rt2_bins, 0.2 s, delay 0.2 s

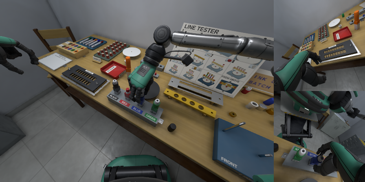R 393 -31 114, -2 1 -100, -71 71 2, 36, tips 15 22 125, 24 72 126, 7 72 126, -10 40 66, -22 39 59. L 485 425 205, 0 0 -100, -98 19 0, 47, tips 15 -16 124, 24 -77 125, 7 -78 126, -10 -40 66, -21 -39 60. Base. Camera 167 -2 428, 63 -2 -78, -3 -100 1

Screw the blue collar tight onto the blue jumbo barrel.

0 128 127 127 128 128 128 197 128 129 127 128 127 127 128 127 127 128 128 128 128 128 128 128 128 128 128 128 128 131 128 128 128 128 128 128 128 128 128 128 128 128 128 128 128 128 128 128
